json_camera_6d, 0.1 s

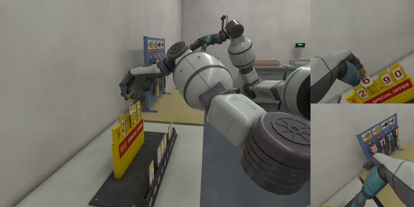R 227 -301 1182, -68 69 -24, -48 -18 86, 119, tips 21 -14 152, 30 130 154, 6 130 155. L -86 -24 825, -35 87 35, 90 42 -11, 0, tips 25 -66 146, 31 -83 156, 6 -83 154. Camera 482, -2 -96 -27
{"right": {"position": [0.227, -0.301, 1.182], "rotation": [-0.550, -0.702, -0.453, -0.479, -0.180, 0.859], "gripper": 0.119, "thumb": [0.021, -0.014, 0.152], "index": [0.030, 0.130, 0.154], "middle": [0.006, 0.130, 0.155]}, "left": {"position": [-0.086, -0.024, 0.825], "rotation": [0.245, -0.277, 0.929, 0.902, 0.415, -0.114], "gripper": 0.000, "thumb": [0.025, -0.066, 0.146], "index": [0.031, -0.083, 0.156], "middle": [0.006, -0.083, 0.154]}}

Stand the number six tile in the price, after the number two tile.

{"right": {"position": [0.227, -0.301, 1.182], "rotation": [-0.549, -0.702, -0.453, -0.479, -0.180, 0.859], "gripper": 0.119, "thumb": [0.021, -0.014, 0.152], "index": [0.030, 0.130, 0.154], "middle": [0.006, 0.130, 0.155]}, "left": {"position": [-0.098, -0.026, 0.824], "rotation": [0.245, -0.277, 0.929, 0.900, 0.421, -0.112], "gripper": 0.000, "thumb": [0.027, -0.081, 0.138], "index": [0.030, -0.074, 0.154], "middle": [0.006, -0.079, 0.153]}}
